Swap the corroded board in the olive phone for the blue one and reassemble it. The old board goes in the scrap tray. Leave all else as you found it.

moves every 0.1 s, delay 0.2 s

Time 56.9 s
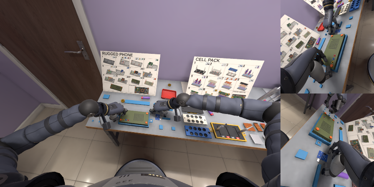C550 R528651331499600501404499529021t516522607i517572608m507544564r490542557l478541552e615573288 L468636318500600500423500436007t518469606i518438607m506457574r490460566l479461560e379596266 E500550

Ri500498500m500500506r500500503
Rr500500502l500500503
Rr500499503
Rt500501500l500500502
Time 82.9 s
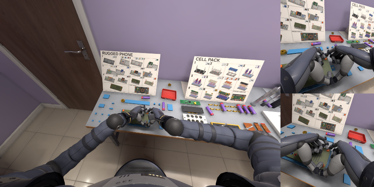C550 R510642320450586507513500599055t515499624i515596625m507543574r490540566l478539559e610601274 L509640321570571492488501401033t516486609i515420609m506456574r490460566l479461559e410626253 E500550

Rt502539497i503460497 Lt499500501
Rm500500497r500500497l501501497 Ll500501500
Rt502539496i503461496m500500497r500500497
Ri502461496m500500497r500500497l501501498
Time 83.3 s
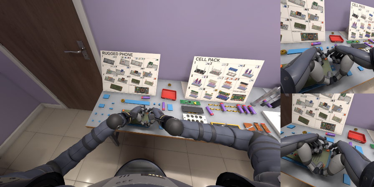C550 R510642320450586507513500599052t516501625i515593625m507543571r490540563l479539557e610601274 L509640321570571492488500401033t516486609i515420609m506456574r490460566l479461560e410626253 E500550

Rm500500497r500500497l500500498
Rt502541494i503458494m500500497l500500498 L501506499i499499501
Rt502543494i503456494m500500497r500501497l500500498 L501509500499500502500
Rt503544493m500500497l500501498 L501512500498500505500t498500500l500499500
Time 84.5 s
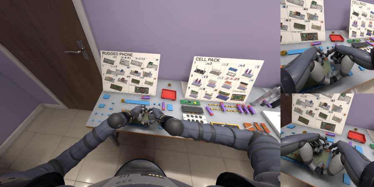C549 R510642320450586507513500599052t516502625i516593625m507545563r490542556l478541551e610601274 L509640321567573492488500401032t517486609i516422609m506456574r490460566l480461560e411626254 E500550

hold
R500498501 L500512499i498495503
R500495501 L501513499498500502500t495502500
R500493501
R500492501 Lt494502500i498494503
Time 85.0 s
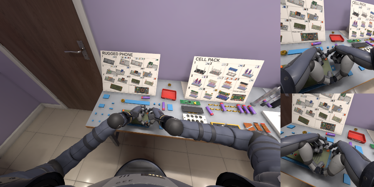C549 R510642320450587507513500599052t515502625i515594625m507545563r490542556l478541551e610601274 L509640321568573492488500401032t517485609i516421609m506456574r490460566l479461560e411626254 E500550

R500492501
L500513498t494501501
Li497493503
hold
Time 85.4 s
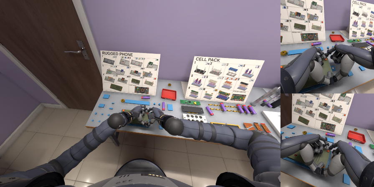C550 R510641320450587506513501599052t514502625i514593625m507545563r490542556l478541551e610600274 L509640321567574493489500401032t516486608i516422609m506456574r490460566l479461560e411627254 E500550

Rt505543494r500501499 L500512498i497492504
R501496500 L500509498499500501500
R501498500 L500505498500500501500l501500500
R501500500 L500502498
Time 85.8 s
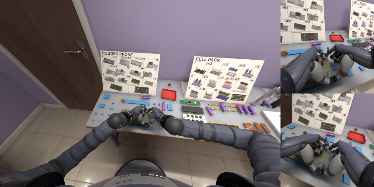C550 R510641320450587506513501599052t514502624i514593625m507545563r490543556l478541551e610600274 L509640321567574493489500401032t516486609i516421609m506456574r490460566l479461560e411627254 E500550

R501502500t504534497i503466497 L500501499i498495501e497497504
Rt500511501i500488501 L499501499e497497504
Rt499499500i499501500 L499502500t500501500i499499499
Rt499499500i499502500 Li499501499
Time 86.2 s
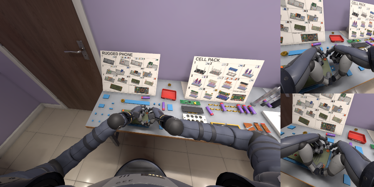C550 R510642320450586506513500599053t515501625i515593625m507545563r490543556l478541551e610601274 L509639321566574493489501401036t511486609i514415612m506456574r490460566l479461560e411627254 E500550

Rt500498500i500503500 Lt501501500i500504498
Rt500497500i500504500 Li501505498
Rt500492499i501507499m500499505r500498504l500500503 Lt502501500
Rt500494500i501504500m500500506r500499504l500499503
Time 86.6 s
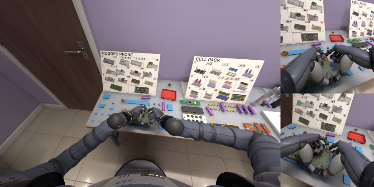C550 R510641320450586507513500599057t514498624i514596625m507545563r490543556l478541551e610601274 L509639321566574492489500401036t513487609i515416611m506456574r490460566l479461560e411626254 E500550

Ri501502500m500500506r500498507l501498506 Lt502500500i500501500
Rm499500506 Lt501499500
Rm499499505r500500503l500500503
Rr500500502l500500502
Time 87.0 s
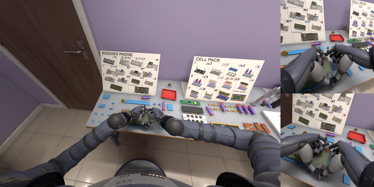C550 R510642320450586507513500599067t514491624i515603625m507544570r490541562l479540556e610601273 L509639320566574492488500401034t515487609i515420610m506456574r490460566l479461560e411626254 E500550

Rr500500502
hold
Rr500500501l501500501
L500499500
L500495500
L498490500500501500500t501496498i501504498
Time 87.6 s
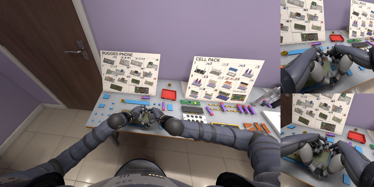C550 R510642320450586507513500599066t514491624i515602625m506543574r490541565l479539559e610601273 L509639320566574492489500401033t515486609i515420610m506456574r490460566l479461560e411626254 E500550

L488484502503506503500t502488498i502512498
R499500500 L477481504505512507500
R493498502 L470484505507515509500t501491499i501512500
R487496503500500499500 L469490504507515509500t500494499i500505500
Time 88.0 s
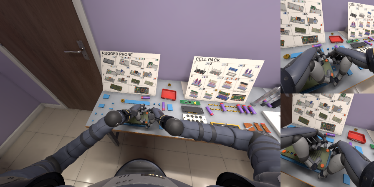C550 R510642320450586507513500599066t514491624i515602625m506543574r490541566l479539559e610601273 L507636321565576491485501401026t516481607i516425608m506456574r490460566l479461560e408624257 E500550

R483496503500500493500e477507521 L471495504507515509500t500496500i500505500
R481498502499500486500e465507530 L472497504507516510500t500497500i500501500
R479499503498500482500e457507533 L473498504507516510500t500503499i501504498m500500499l500500499
R478500502498500482500e453506531 L474499503507515509500t500501500i500501500m499500500l499500500
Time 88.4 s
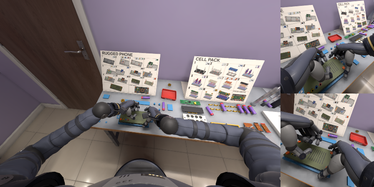C550 R505641321456590506513499599066t514491624i515602625m506543574r490541566l479539559e604603278 L493631323549586487461509409009t517471607i518436608m506456574r490460566l479461560e394613265 E500550

R478500502498500482500e452503529 L475499503507515509500t500500499i500502499
R479499502498500482500 L476499503507516509500t501495498i501504498m500500498r500500498l500500498
R479499503499500482500 L475499503507516509500t500499500i500501500m501500500r499500500l501500500
R480500502499500483500 L474500503507515510500t500497499i500503499m500500499r500500499l501500499
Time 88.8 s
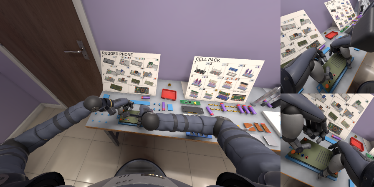C550 R497641322481598504513499599066t514491624i515602625m506543574r490541566l479539559e586605291 L481630324534593487439511421009t517471606i518438607m506457574r490460566l478461560e384602268 E500550

R484501501499500489500 L474500503507515510500t500500501i499497501m500500502r500500501l500500501
R491501500 L473500502506515509500m500500501
R497501500 L472500503507515509500
Rt501505500i500496500 L471500503507515510500
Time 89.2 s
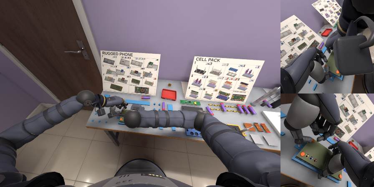C550 R490641323500600502512498599066t514491624i515602625m506543574r490541566l479539559e568604298 L471631325519598490424509436005t517468605i518440607m506457573r490460565l479461559e379593269 E500550

Rt501512500i500488500 L468502503506515509500
Rt501509500i500491500 L468504503506513508500
Rt500506501i500495501l500500499 L479503502504508505500
Rt500511502i500490502m501500497r500500497l500500498
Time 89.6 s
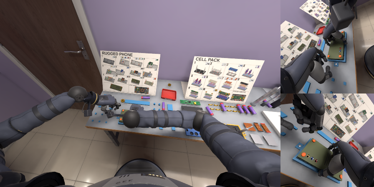C550 R489641323500600502512498599057t515497624i515596625m506543574r490541566l479539559e566605298 L457631327505600497411503455007t517469606i518437607m506457574r490460566l479461559e373586267 E500550

Rt501518502i501483502l500500497
Ri501483501m500500497r500500497
Rt500517500i501482501m500500497r500500497l501501498
Rm500500497l501501498
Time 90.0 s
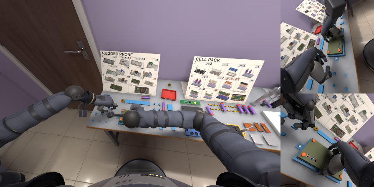C550 R489641323500600502512498599053t515500625i515594626m507543571r490541563l479539557e566605298 L452632327500600500408500461007t517469606i518437607m506457574r490460566l479461559e372584265 E500550

R500499500m500500497r500500497l501501498
R500497500m500500497l500500498
R500493500m500500497r500501497l500500498
R500491500
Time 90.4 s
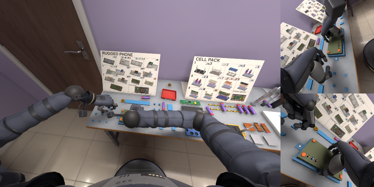C550 R489641323500600502512498599053t515500625i515593626m506543567r490541560l479540554e566605298 L452632327500600500408500461007t517469606i518437607m506457574r490460566l479461559e372584265 E500550

R500489500m500501498r500501498l500501498
R500487500
R500488500
Rm500501499r499501499l500501499
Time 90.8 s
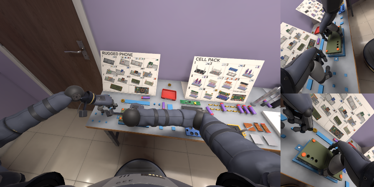C550 R489637323500600502512498599054t515500625i515593626m506544564r490541557l478541552e566604299 L452632327500600500408500461007t517469606i518437607m506457574r490460566l479461559e372584265 E500550

hold
hold
hold
hold
R501498510e502494504
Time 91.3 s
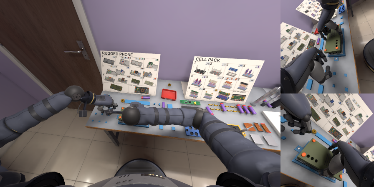C550 R489635323500600502512498599054t515500625i515593626m506545563r490542556l478542551e566603300 L452632327500600500408500461007t517469606i518437607m506457574r490460566l479461559e372584265 E500550

R502497522e504490507
R504497536e506488508
R506500544e505489507
R506503547e504489507
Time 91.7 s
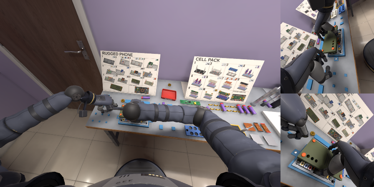C550 R490634329500600502512498599054t515500625i515593626m506545563r490542556l478542551e566601301 L452632327500600500408500461007t517469606i518437607m506457574r490460566l479461559e372584265 E500550

R505507544501500500500e501492505
R504512534e500496502
R502516522
R501517511t501518501i500483501r500501500
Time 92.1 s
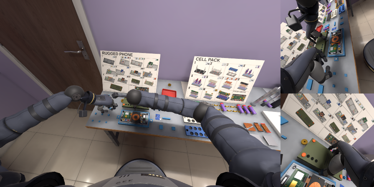C550 R492636348501600502512498599054t515500625i515593626m506545563r490542556l478542551e568597304 L452632327500600500408500461007t517469606i518437607m506457574r490460566l479461559e372584265 E500550

R501515504
R501511500
R500508499t501513501i500487501
Rt500504500i500496500
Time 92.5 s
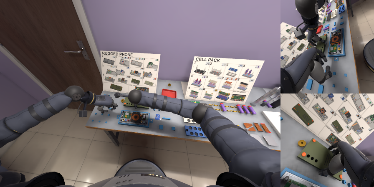C550 R493643353501600502512498599054t515500625i515593626m506545563r490543556l478542551e567598303 L452632327500600500408500461007t517469606i518437607m506457574r490460566l479461559e372584265 E500550

Rt500499500i501501500
R500500500t500498500i501502500
Rt500497500i500503500
Rt500497500i500503500
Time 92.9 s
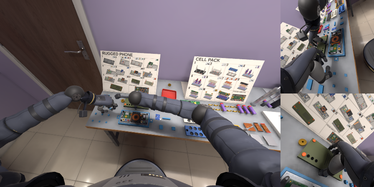C550 R493645352501600503512497599057t515498625i515595625m506545563r490543556l478542551e567599303 L452632327500600500408500461007t517469606i518437607m506457574r490460566l479461559e372584265 E500550

Rt500497500m500499502r500499501l500499501
Rt500497500i500502500m500499505r500500503
Rm500498507r500499504l500499504
Ri500501500m500499507l501498506
Rm500500505r500497504
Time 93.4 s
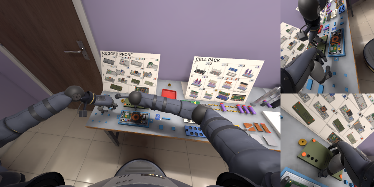C550 R493645352501600503512497599063t515494625i515599625m506544565r490542557l478541552e567599303 L452632327500600500408500461007t517469606i518437607m506457574r490460566l479461559e372584265 E500550

Rm500501503r500498504l500500503
Rm500501502l500500502
Rr500500502
Rm500500501r500500502
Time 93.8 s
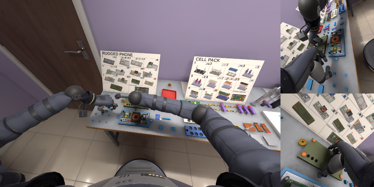C550 R493645352501600503512497599064t515493624i515600625m506543573r490540563l478540558e567599303 L452632327500600500408500461007t517469606i518437607m506457574r490460566l479461559e372584265 E500550

R500498500l501500501
R500489500
R500480499500499500500t500504500i500497500
R500478496499493500500t500511500i500489500
R500481493499487501500t500511497i500489496
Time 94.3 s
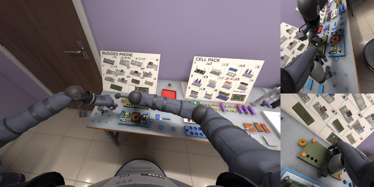C550 R493643352501600503512497599064t515493624i515600625m506544574r490540566l479539559e567598303 L452632327500600500408500461007t517469606i518437607m506457574r490460566l479461559e372584265 E500550

R501486490499483501500t500510493i500490492e519490502
R501491488498482501500t500510486i500491487e521491501
R500494487498482502500t500506490i500496492e520494498
R500496486498482502500t500504492i500497493e519496496
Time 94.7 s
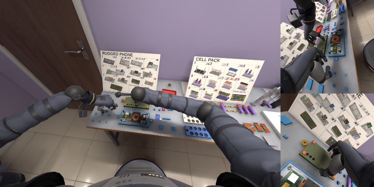C550 R493636350500600502499498600046t515505623i515588623m506544574r490540566l479539559e573594304 L452632327500600500408500461007t517469606i518437607m506457574r490460566l479461559e372584265 E500550

R500497487498481502500t500503498i501497498e518495496
R500499488498481502500t500501497i500499497e517494497
R500499488498482502500t500500499
R500499488498482501500
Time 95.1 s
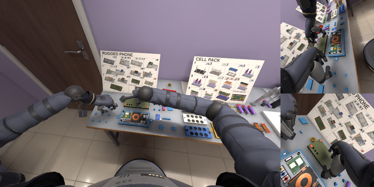C550 R492633344497600498469501595033t516514610i515580611m506544574r490540566l479539559e581592303 L452632327500600500408500461007t517469606i518437607m506457574r490460566l479461559e372584265 E500550

R499499488499482501500
R500500489499482502500
R500501489498482502500
R500500488498482502500
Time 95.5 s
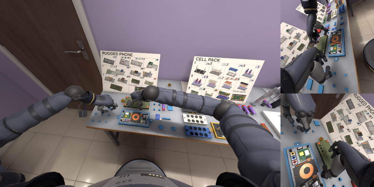C550 R492633339496600495445502583033t515514609i515580610m506544574r490540566l479539559e586590302 L452632327500600500408500461007t517469606i518437607m506457574r490460566l479461559e372584265 E500550

R500500488498482502500
R500501488498481501500
R500502488498481501500
R500502488498482502500
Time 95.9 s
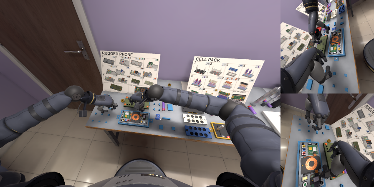C550 R492633334495600492424502565033t515514609i515580610m506544574r490540566l479539559e591587301 L452632327500600500408500461007t517469606i518437607m506457574r490460566l479461559e372584265 E500550

R500503487498482502500
R499504487499482502500e501495502
R499507487499482501500
R499509488498482501500
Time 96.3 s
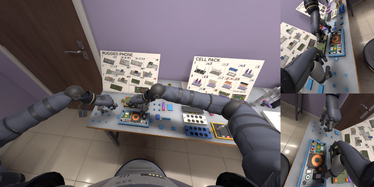C550 R492634328496599488409502542033t515514609i515580610m506544574r490540566l479539559e592586301 L452632327500600500408500461007t517469606i518437607m506457574r490460566l479461559e372584265 E500550

R500511491498485501500
R500511495499489501500
R500507498499494501500
hold
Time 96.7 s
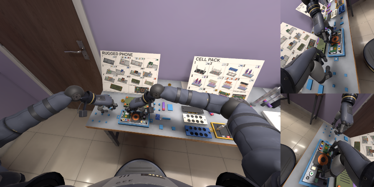C550 R492637323498599485402500518033t515514609i515580610m506544574r490540566l479539559e592585302 L452632327500600500408500461007t517469606i518437607m506457574r490460566l479461559e372584265 E500550

R501500500500499500500
hold
hold
hold
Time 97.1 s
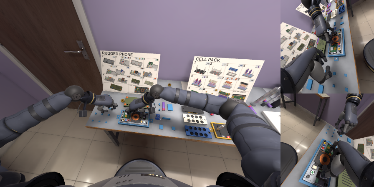C550 R492639323498599484401500513033t515514609i515580610m506544574r490540566l479539559e591586302 L452632327500600500408500461007t517469606i518437607m506457574r490460566l479461559e372584265 E500550

R499504500
R499509500
R499511500
R499509500
R500506500
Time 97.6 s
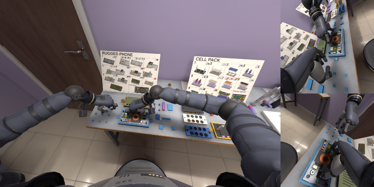C550 R492641323498599484401500512033t515514609i515580610m506544574r490540566l479539559e591587301 L452632327500600500408500461007t517469606i518437607m506457574r490460566l479461559e372584265 E500550

R500503500
hold
R500501500t501504497i501496498
Rt501505497i501495498
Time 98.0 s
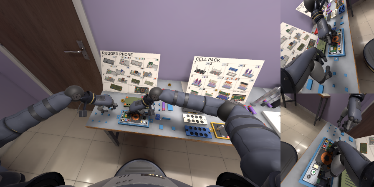C550 R491644323498599484401500512033t516514609i515580610m506544574r490540566l479539559e590589301 L452632327500600500408500461007t517469606i518437607m506457574r490460566l479461559e372584265 E500550

hold
Rt500501500i500501500
Rt500504499i500498499m500500499r500501499l500500499
Rt500505499i501496499m500500497r500500497l500500497
Rr500500497l501500497
Rt500506498i501495498m500500497r500500497
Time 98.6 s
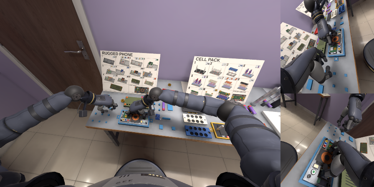C550 R491644323498599484401500512029t516517607i516578608m506544574r490540565l479540559e590589301 L452632327500600500408500461007t517469606i518437607m506457574r490460566l479461559e372584265 E500550

Ri500495498m500500497r500500497l501501498
Rm500500497l500500498
Rm500500497r500500497l500500498
hold
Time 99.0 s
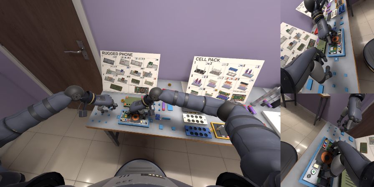C550 R492644323498599484401500512028t517517607i516578608m506544570r490540562l479540556e590589301 L452632327500600500408500461007t517469606i518437607m506457574r490460566l479461559e372584265 E500550

R499497500500501499500t500505499m500500497r500501497l500501498
R499493500
R499489500m500500497l500501498
R500488500
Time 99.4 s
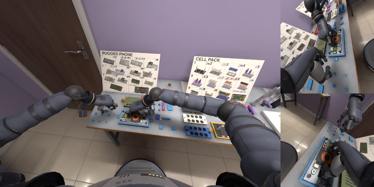C550 R492644323498599484401500513028t516518607i516578608m506544567r490540559l479540553e590589301 L452632327500600500408500461007t517469606i518437607m506457574r490460566l479461559e372584265 E500550

R500492500m500501498r500501499
hold
hold
Rr499502499l500501499
